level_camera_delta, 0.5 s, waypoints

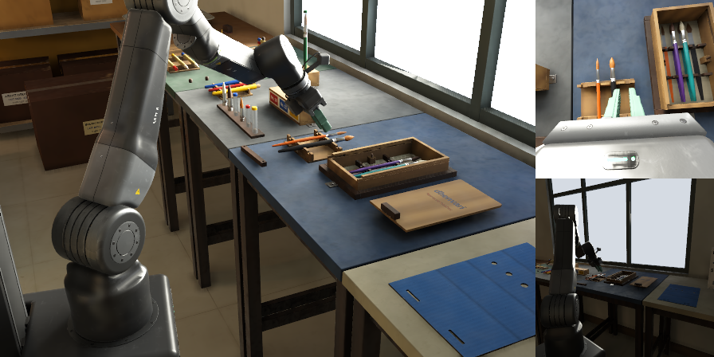R 125 534 1371, 51 84 21, 39 0 -92, 15. Base. Camera 617, -1 44 90, 100 2 0

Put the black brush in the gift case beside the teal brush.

R474511519505500490500 B500500500
